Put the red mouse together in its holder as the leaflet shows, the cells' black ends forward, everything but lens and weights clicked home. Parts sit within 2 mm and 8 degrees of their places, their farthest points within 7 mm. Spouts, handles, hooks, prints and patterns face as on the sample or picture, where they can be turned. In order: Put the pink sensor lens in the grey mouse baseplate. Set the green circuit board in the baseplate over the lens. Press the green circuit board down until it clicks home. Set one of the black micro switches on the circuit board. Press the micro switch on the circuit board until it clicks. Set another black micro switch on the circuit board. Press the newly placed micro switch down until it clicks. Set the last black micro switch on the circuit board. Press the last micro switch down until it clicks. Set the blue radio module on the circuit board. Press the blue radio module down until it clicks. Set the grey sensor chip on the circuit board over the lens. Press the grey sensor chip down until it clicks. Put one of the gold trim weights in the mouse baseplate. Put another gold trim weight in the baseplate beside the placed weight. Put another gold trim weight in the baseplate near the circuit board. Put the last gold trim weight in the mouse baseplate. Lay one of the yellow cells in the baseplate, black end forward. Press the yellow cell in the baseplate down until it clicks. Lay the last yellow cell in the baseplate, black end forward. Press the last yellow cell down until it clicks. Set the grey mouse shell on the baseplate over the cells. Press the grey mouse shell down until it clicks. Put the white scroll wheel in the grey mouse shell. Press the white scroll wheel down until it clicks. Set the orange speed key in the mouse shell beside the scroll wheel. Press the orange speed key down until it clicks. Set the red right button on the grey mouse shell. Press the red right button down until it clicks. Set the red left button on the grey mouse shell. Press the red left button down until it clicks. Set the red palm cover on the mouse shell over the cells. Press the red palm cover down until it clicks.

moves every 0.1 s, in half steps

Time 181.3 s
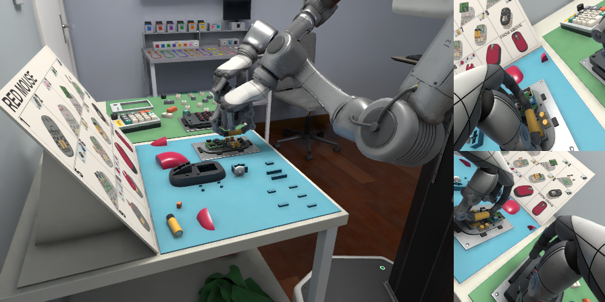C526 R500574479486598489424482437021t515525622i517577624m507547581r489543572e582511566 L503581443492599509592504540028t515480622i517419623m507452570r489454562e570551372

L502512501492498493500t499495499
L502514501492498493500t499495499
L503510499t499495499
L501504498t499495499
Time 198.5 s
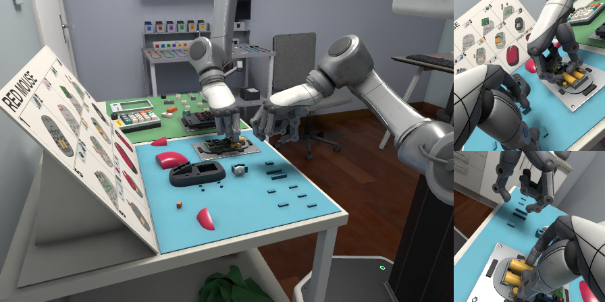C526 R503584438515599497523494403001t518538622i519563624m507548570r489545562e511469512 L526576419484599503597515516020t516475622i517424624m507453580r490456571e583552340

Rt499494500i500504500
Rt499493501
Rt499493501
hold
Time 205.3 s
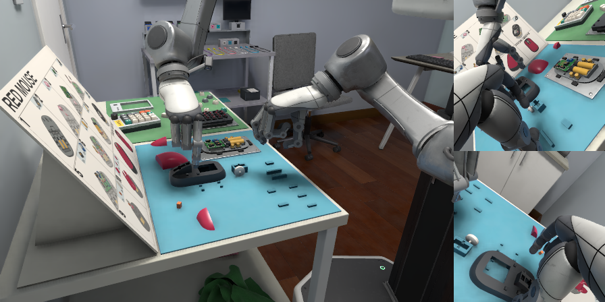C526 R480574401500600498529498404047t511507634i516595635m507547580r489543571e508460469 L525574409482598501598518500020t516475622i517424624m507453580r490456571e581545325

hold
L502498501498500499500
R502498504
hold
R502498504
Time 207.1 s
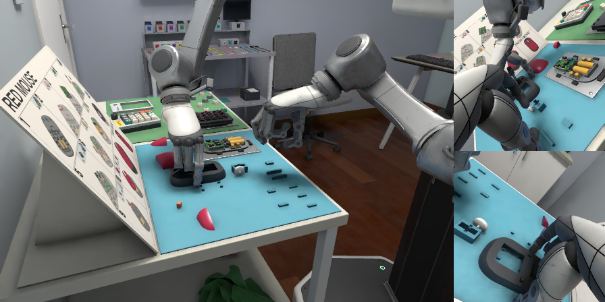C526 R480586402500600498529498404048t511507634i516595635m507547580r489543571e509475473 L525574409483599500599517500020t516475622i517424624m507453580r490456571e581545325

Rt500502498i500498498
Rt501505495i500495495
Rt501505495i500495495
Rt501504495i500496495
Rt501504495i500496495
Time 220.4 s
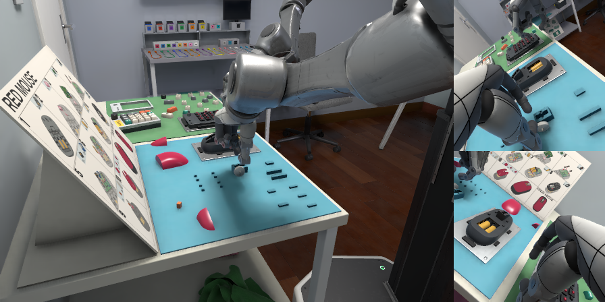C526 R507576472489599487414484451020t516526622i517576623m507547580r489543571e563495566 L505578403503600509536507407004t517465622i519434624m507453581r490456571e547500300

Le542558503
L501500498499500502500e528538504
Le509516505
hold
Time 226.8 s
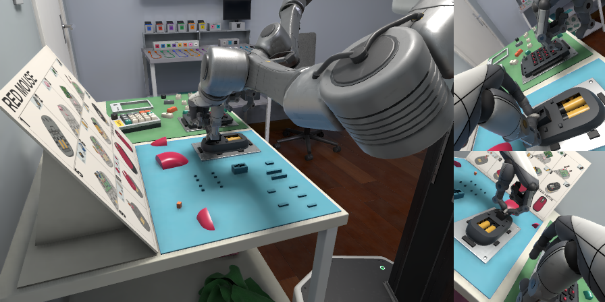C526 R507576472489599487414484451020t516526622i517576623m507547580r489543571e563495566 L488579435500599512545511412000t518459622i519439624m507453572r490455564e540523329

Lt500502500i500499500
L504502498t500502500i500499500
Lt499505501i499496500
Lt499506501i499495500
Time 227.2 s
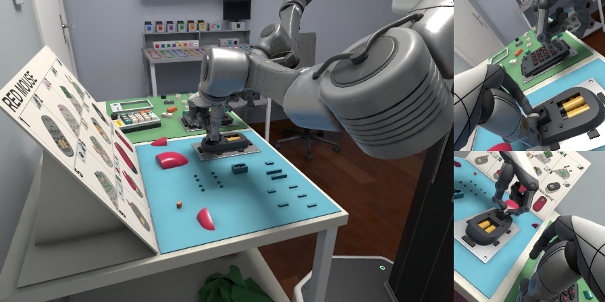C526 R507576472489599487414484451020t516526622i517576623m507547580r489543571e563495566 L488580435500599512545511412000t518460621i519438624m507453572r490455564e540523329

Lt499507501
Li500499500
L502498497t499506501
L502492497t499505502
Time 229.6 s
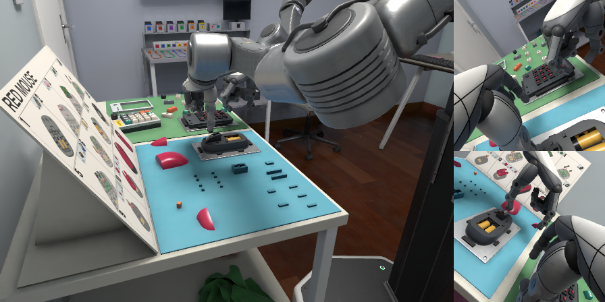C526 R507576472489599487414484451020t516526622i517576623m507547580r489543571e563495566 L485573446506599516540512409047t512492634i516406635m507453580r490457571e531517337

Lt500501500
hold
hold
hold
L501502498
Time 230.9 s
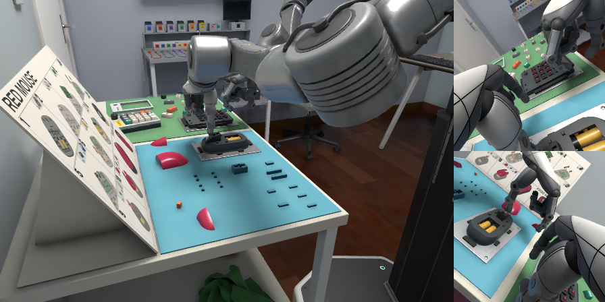C526 R507576472489599487414484451020t516526622i517576623m507547580r489543571e563495566 L485575446506599514540510409048t511494633i516405635m507453580r490457571e531518339

hold
Lt500498501
hold
hold
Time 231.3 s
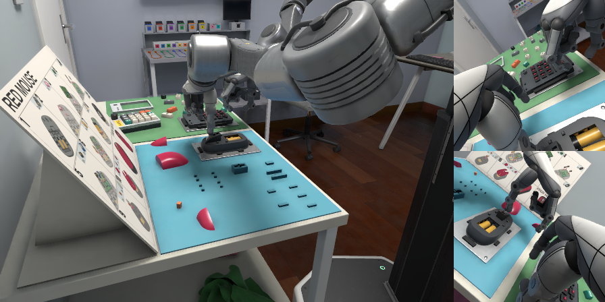C526 R507576472489599487414484451020t516526622i517576623m507547580r489543571e563496566 L485575446506599512540509409048t511494633i516405635m507453580r490457571e530517339

hold
Lt500497501
Lt500497502
Lt501496500i500502499
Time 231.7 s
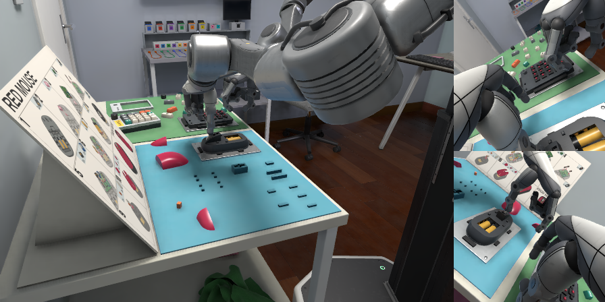C526 R507576472489599487414484451020t516526622i517576623m507547580r489543571e563496566 L485575446506599512541509409048t511494633i516405635m507453580r490457571e530517339

L503520495t502493495i500505495
L503506495t503491492i500508492
L505474496t503488490i500509490
L505438496508496502500t502489493i500509493
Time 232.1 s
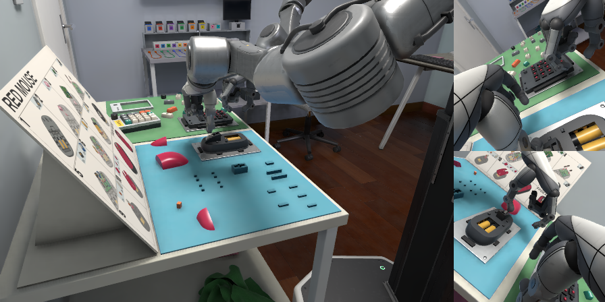C526 R506576472489599487414484451020t516526622i517576623m507547580r489543571e563496566 L485574446507599514541510409034t514484626i517415627m507453580r490457571e531517338

L505422480506482501500t502490496i501510496
L502426460503464502500i501510499
L499440437502440501500i501510500
L494454418502418501500t500497500i500505500
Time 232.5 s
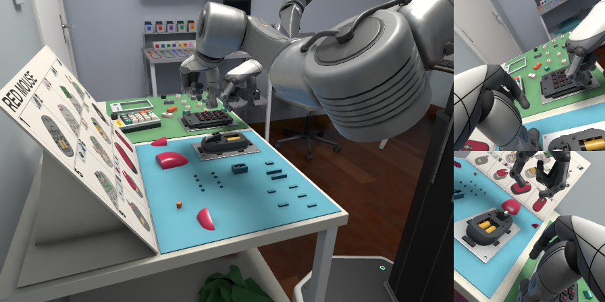C526 R507576472489599487414484451020t516526622i517576623m507547580r489543571e563495566 L485559439501598517562513423019t515475622i517427624m507453580r490457571e537521330

L492468405502406501500t501497500i501505500
L493476401501400503500t501495500i501504500e573566510
L493486401500398504500e560560528
L493494401498398503500t501495500i500502500e548554544
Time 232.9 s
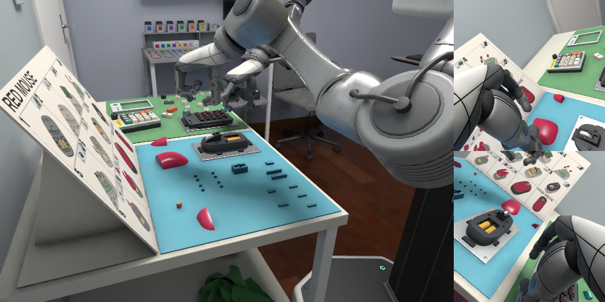C526 R507576472489599487414484451020t516526622i517576623m507547580r489543571e563495566 L482553418488598516597515481012t516471622i519432624m507453580r490457571e553534331

L492500403496398502500t501495500e534546557
L492504403496398502500t500499500i500502500e520536565
L492512410496404502500t500493498i501509497m500500498r500500498e511528562
L494524418496414500500t500499500i500501500m499500501r499500500e505522559
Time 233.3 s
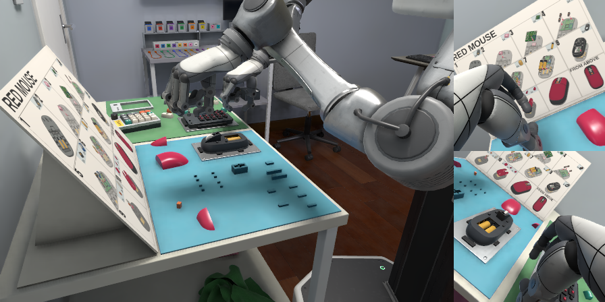C526 R507576472489599487414484451020t516526622i517576623m507547580r489543571e563495566 L480554398480598504585516550006t517467622i519435623m507453579r490457571e559543342

L494542430496426500500i499498500e506518550
L494558439496436500500r500500501e516522553
L494568446496442500500e523524560
L497572450497446501500
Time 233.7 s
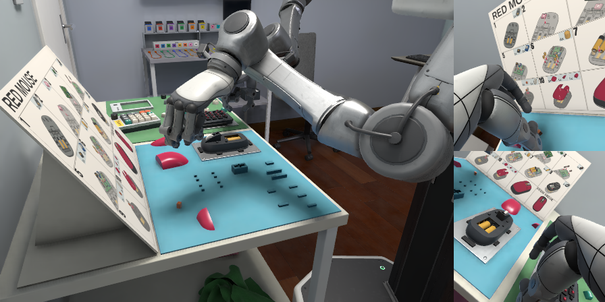C526 R507576472489599487414484451020t516526622i517576623m507547580r489543571e563495566 L478565384481598493552517584006t517466622i518434623m506453581r489457571e563547353

L498570455497452501500
L496564459497458501500
L497546468497468501500
L500528479497478501500
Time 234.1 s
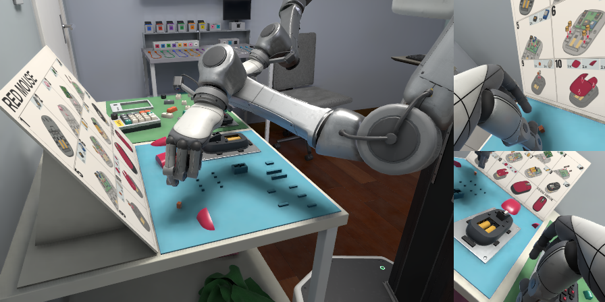C526 R507576472489599487414484451020t516526622i517576623m507547580r489543571e563495566 L477578375484598486525518595006t517466622i518434623m506453581r489456571e564549360

L502512489500490500500
hold
L502500497500500500500
hold
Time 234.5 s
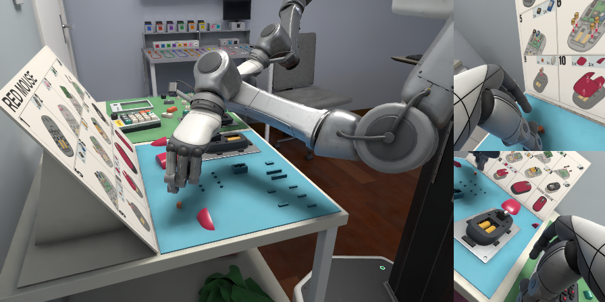C526 R507576472489599487414484451020t516526622i517576623m507547580r489543571e563495566 L477580374484598485520518596006t517466622i518434623m506453581r489456571e564549361

hold
Le503502515
Le512506532
Le513506533
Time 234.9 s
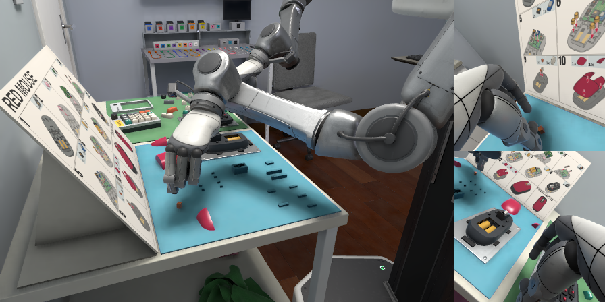C526 R507576472489599487414484451020t516526622i517576623m507547580r489543571e563495566 L477580374485598485520518596006t517466622i518434623m506453581r489456571e565550364

hold
hold
L501500498
R502498497
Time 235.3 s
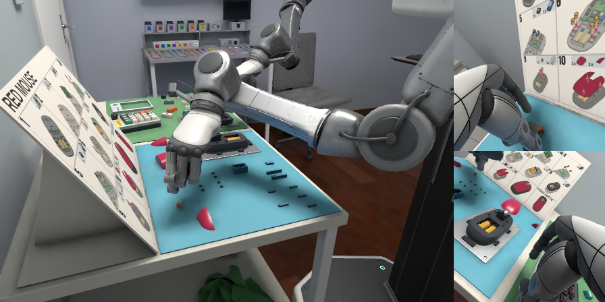C526 R507576472489599487414484451020t516526622i517576623m507547580r489543571e563495566 L477580374485598485520518596006t517466622i518434623m506453581r489456571e567550366

hold
hold
L504504498500498500500
L504512498500496500500
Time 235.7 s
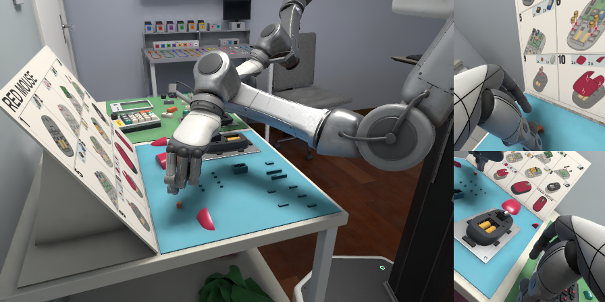C526 R507576472489599487414484451020t516526622i517576623m507547580r489543571e563495566 L477581374485598484519518596006t517466622i518434623m506453581r489456571e567550366

L503520499500496500500
L503524499500496500500
L503524499500496500500
L501520498502496501500
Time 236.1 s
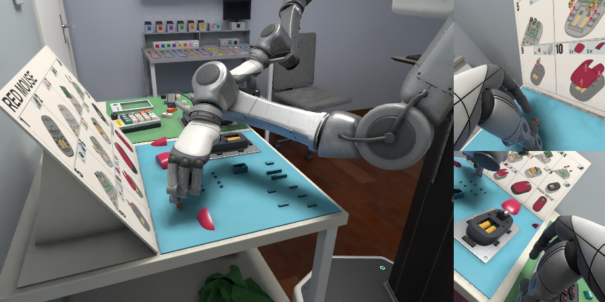C526 R507576472489599487414484451020t516526622i517576623m507547580r489543571e563495566 L477585374485598484517519597006t517466622i518434623m506453581r489456571e567550368

L501512498
L503506499
hold
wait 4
L500498496
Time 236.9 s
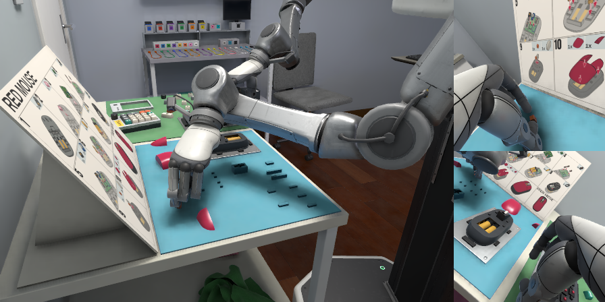C526 R507576472489599487414484451020t516526622i517576623m507547580r489543571e563495566 L477587374485598484516518597006t517466622i518434623m506453581r489456571e567550368

hold
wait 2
Lt500497500i500503500
L503500499t501496500i501504500
Lt501496500
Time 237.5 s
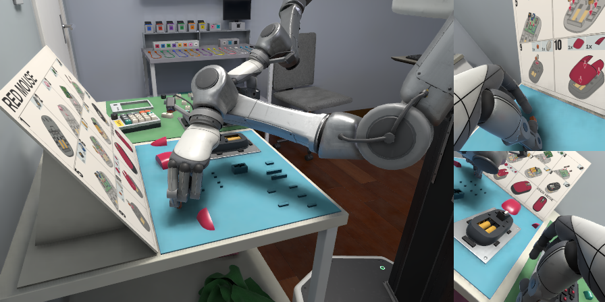C526 R507576472489599487414484451020t516526622i517576623m507547580r489543571e563495566 L477587374485598484516518597003t517464622i519435624m506453580r489456571e567550368

Lt501496500i501505500
Lt501496500i500504500
Lt501496500i500504500
Lt501496500i500505500
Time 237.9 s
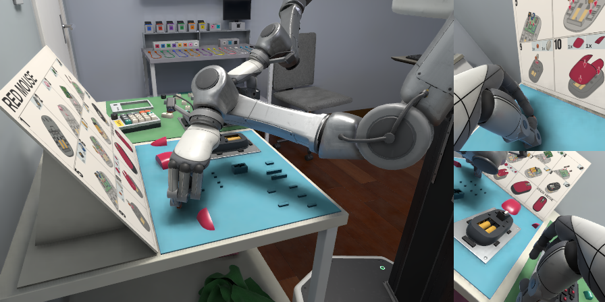C526 R507576472489599487414484451020t516526622i517576623m507547580r489543571e563495566 L477587374485598484516518597000t518459622i519440624m506453580r489456571e567550368

Lt500496500
Lt500499500i500501499
Lt500499499m500500498r500500499
Lr500500498
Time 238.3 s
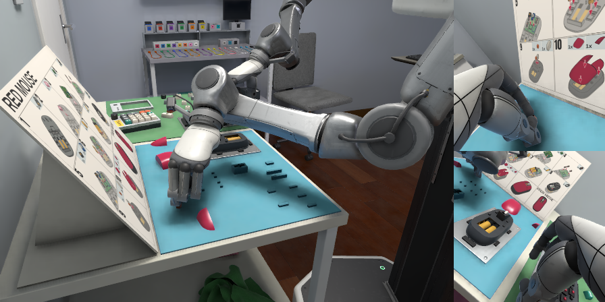C526 R507576472489599487414484451020t516526622i517576623m507547580r489543571e563495566 L477587374485598484516518597000t518458623i519440624m506453580r489456571e567550368

Lm500500498
hold
hold
Lm500500499r500500499
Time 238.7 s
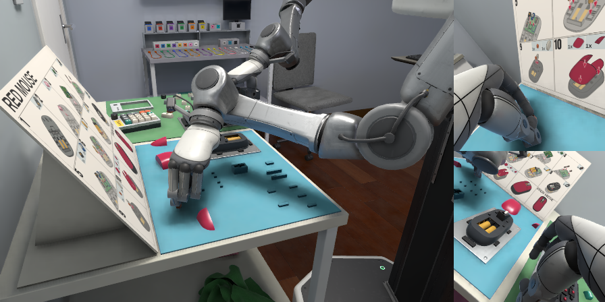C526 R507576472489599487414484451020t516526622i517576623m507547580r489543571e563495566 L477587374485598484516518597000t518458622i519440624m506453578r489456569e567550368

hold
hold
L503494499
L504488500500504500500
L506478510500516500500
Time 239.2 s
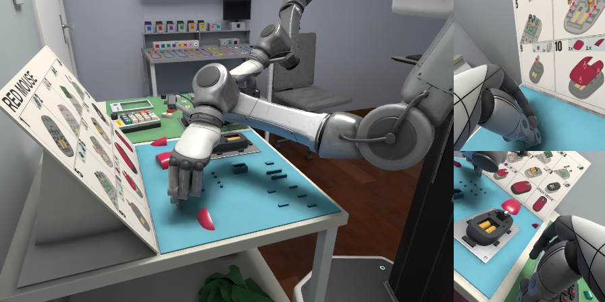C526 R507576472489599487414484451020t516526622i517576623m507547580r489543571e563495566 L478586375485598484518518597000t518458622i519440624m507453578r489456569e567550368

L509466524500530500500
L514454543500552500500
L520446558500570500500e527508442
L521448568500584500500e524502426
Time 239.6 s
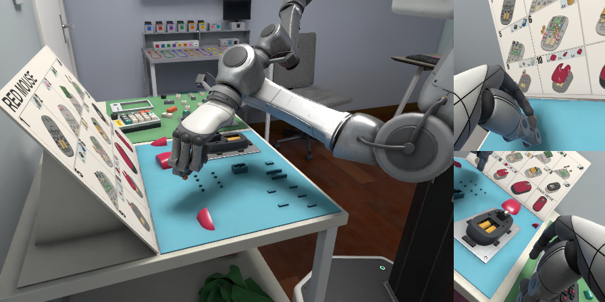C526 R507576472489599487414484451020t516526622i517576623m507547580r489543571e563495566 L480576385480598491555519581000t518458622i519440624m507453578r489457569e572552361

L522456573502592501500e518496420
L522468578502594501500e513490417
L522480578502594501500e501482415
L522490578503594499500e487472414
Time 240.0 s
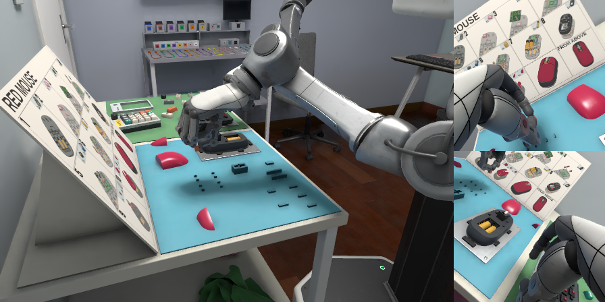C526 R507576472489599487414484451020t516526622i517576623m507547580r489543571e563495566 L484570402479598505594519529000t518458622i519440624m507453578r489456569e575550344

L520496577503596499500e473462415
L519500578503596499500e456452419
L520502577503594499500e439440430
L519506578503594499500
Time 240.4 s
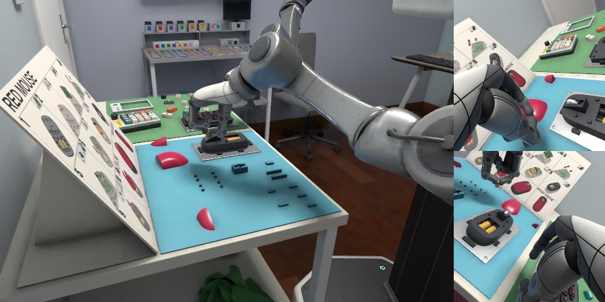C526 R507576472489599487414484451020t516526622i517576623m507547580r489543571e563495566 L489571420487598516591518462000t518458622i519440624m507453578r489456569e566541328

L519508576504592498500
L514510568504584498500
L511510557504572498500
L508508542504552498500
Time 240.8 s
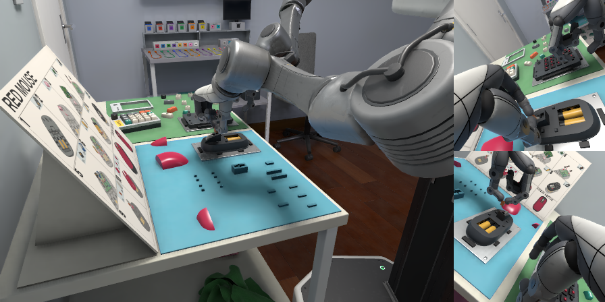C526 R507576472489599487414484451020t516526622i517576623m507547580r489543571e563495566 L492574434499598521556518419000t518458622i519440624m507453578r489456569e546525323

L506504526503534499500
L503500511503518499500
L502498501501506498500
hold
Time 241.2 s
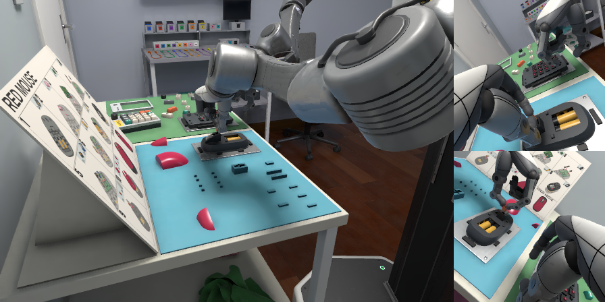C526 R507576472489599487414484451020t516526622i517576623m507547580r489543571e563495566 L493574436502598522547518413000t518458622i519440624m507453578r489456569e539518324

L501498498
hold
L500502500
L499506502499498497500
